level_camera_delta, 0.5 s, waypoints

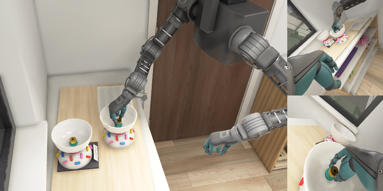R -78 1052 1095, 0 100 0, -89 0 -45, 3, tips 0 32 125, 30 57 125, 7 44 69, -10 43 60. L 340 971 846, 0 100 0, 97 0 -23, 30, tips 15 -25 124, 23 -69 126, 6 -69 125, -10 -40 66. Base. Camera 1183, 3 63 78, 100 -4 0

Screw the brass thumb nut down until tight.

R500499500500500500497t517512497i492487495m500500500r500500500 L500501501500501500501t500500500i500499500m500499500r500500500 B500500500
